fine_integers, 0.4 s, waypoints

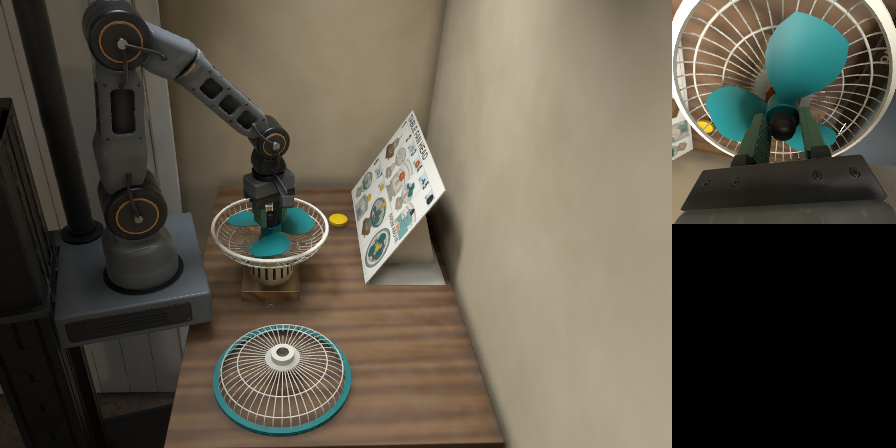R 332 33 189, 0 0 -100, -95 -31 0, 37. Base. Camera 96 -1012 901, 29 77 -56, 95 -32 5
33237,3279,18901,-25383,18481,-56,3695,0,0,0

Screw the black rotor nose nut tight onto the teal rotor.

33286,3211,18896,-31069,4871,35,3695,2,1,1
